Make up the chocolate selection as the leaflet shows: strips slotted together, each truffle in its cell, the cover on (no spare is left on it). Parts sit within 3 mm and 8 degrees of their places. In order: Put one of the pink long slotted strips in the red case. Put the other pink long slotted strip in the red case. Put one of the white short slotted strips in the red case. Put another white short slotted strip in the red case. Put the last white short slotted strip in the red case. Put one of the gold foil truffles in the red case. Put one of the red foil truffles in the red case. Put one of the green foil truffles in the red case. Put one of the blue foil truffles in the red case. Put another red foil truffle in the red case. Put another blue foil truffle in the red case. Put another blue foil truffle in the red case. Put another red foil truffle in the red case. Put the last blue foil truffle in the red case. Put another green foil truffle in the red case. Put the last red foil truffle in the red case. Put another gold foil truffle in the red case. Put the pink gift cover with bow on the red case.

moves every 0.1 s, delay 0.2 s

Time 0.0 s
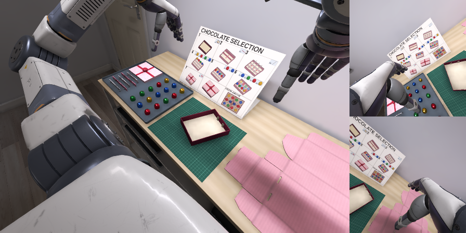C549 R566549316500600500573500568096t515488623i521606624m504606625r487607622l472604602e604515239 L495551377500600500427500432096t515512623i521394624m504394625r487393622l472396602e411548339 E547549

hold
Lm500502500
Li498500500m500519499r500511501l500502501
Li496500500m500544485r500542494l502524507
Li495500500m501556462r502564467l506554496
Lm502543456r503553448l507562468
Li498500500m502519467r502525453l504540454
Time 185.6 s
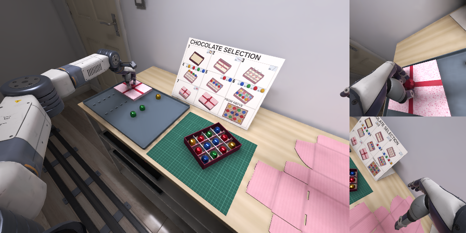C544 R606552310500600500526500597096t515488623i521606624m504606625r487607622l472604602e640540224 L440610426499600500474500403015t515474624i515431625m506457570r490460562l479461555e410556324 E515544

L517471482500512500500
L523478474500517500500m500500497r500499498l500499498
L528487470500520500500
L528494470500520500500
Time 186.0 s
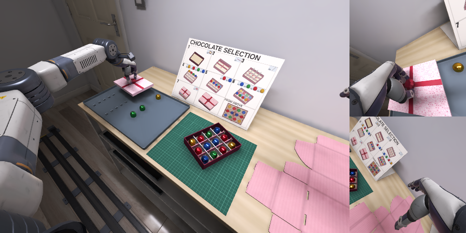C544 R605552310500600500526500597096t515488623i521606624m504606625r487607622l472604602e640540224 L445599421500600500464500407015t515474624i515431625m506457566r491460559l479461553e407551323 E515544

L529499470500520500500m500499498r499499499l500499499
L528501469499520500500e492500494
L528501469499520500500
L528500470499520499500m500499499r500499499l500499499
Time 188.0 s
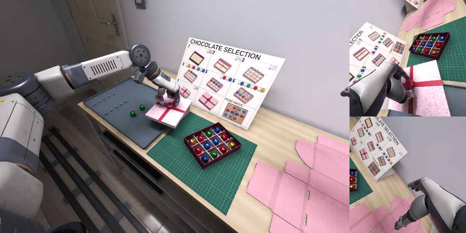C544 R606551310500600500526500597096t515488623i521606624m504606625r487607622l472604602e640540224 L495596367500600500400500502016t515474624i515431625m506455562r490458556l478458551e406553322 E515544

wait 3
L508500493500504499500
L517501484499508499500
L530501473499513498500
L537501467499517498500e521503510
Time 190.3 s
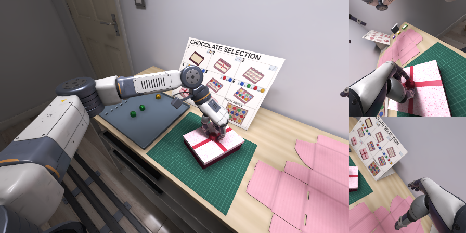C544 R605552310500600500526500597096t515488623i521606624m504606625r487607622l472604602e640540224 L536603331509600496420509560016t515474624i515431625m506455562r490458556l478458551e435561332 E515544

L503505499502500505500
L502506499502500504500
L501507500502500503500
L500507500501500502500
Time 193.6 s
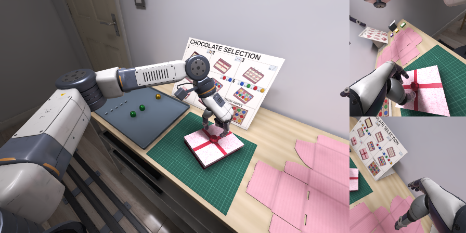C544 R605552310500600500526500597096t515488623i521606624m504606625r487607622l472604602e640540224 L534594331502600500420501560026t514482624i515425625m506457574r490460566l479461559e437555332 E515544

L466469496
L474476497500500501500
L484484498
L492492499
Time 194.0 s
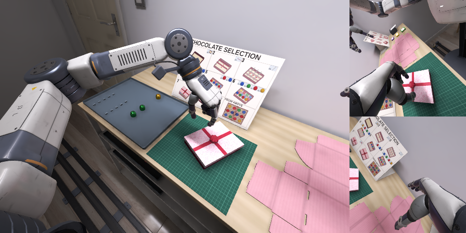C544 R606551310500600500526500597096t515488623i521606624m504606625r487607622l472604602e640540224 L520579329501600500420501560026t514482624i515425625m506457574r490460566l479461560e425548330 E515544

hold
hold
hold
hold
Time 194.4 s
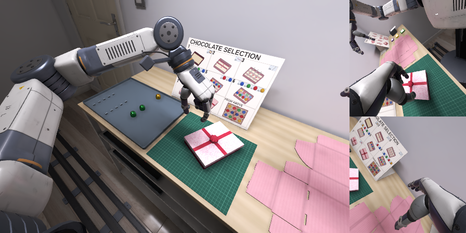C544 R606551310500600500526500597096t515488623i521606624m504606625r487607622l472604602e640540224 L515574329500600500420500560026t514482624i515425625m506457574r490460566l479461560e421546329 E515544

hold
hold
hold
hold
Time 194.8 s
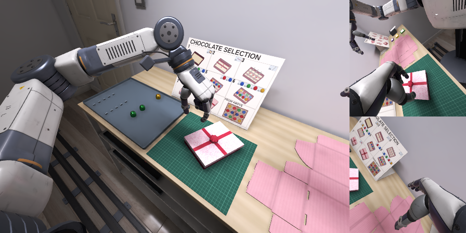C544 R606551310500600500526500597096t515488623i521606624m504606625r487607622l472604602e640540224 L516574329500600500420500560026t514482624i515425625m506457574r490460566l479461560e422546329 E515544

hold
hold
hold
hold
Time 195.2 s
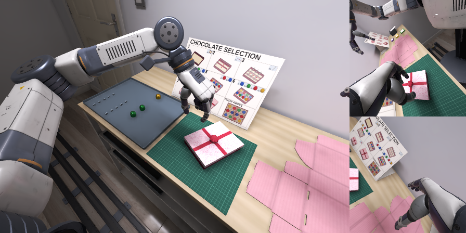C544 R605551310500600500526500597096t515488623i521606624m504606625r487607622l472604602e640540224 L516574329500600500420500560026t514482624i515425625m506457574r490460566l479461560e422546329 E515544

done
